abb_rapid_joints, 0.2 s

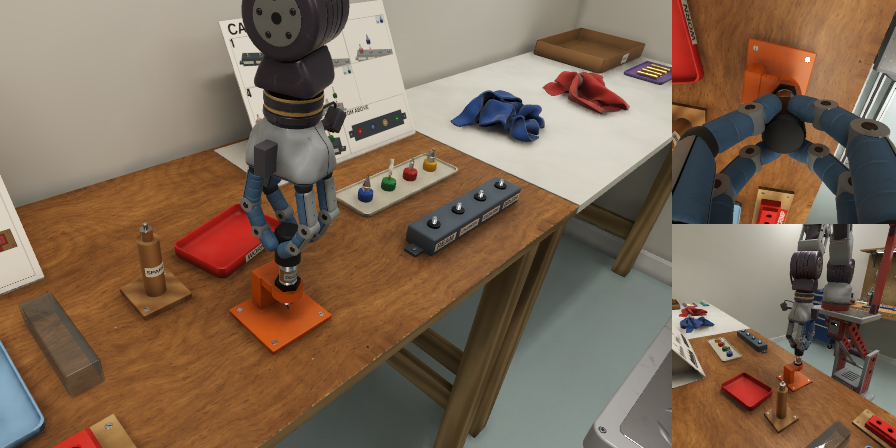R joints -23 37 116 0 26 -170, 645 194 140, 1 0 -100, -97 -23 -1, 4, tips 20 -9 146, 18 11 146, -18 8 145, -18 -8 145. Torso joints 554. Camera 272 513 500, 56 -60 -57, -69 -72 8
MoveAbsJ [-23.0,37.1,116.0,0.0,26.3,-170.3], vmax, fine, tool0;
g_MoveTo 3.7;
Set_thumb [19.9,-8.8,145.6];
Set_index [18.4,10.9,145.9];
Set_middle [-18.4,8.3,145.3];
Set_ring [-18.4,-8.3,145.2];
Set_torso [554.4];

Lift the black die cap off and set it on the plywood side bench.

MoveAbsJ [-23.0,35.9,116.0,0.0,27.6,-169.8], vmax, fine, tool0;
g_MoveTo 0.0;
Set_thumb [18.9,-1.3,142.2];
Set_index [18.4,-2.6,140.4];
Set_middle [-18.4,-2.3,140.1];
Set_ring [-18.4,2.8,140.1];
